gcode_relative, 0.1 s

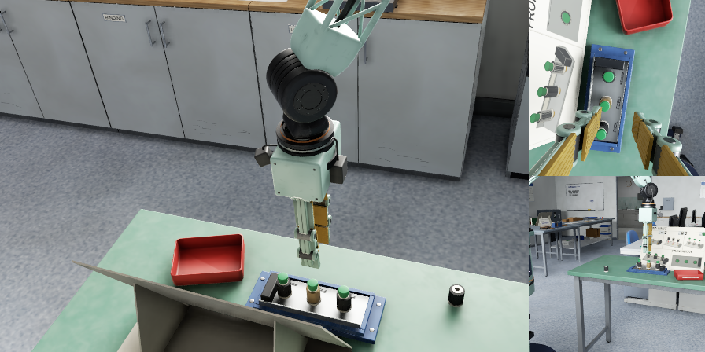R 685 465 155, -1 -2 -100, -1 -100 2, 51. Camera 435 1161 921, 34 -70 -63, -93 -35 -11

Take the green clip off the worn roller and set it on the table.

G91 G1 X0.3 Y3.4 Z-4.6 A0.0 B0.0 C0.0 S51.2
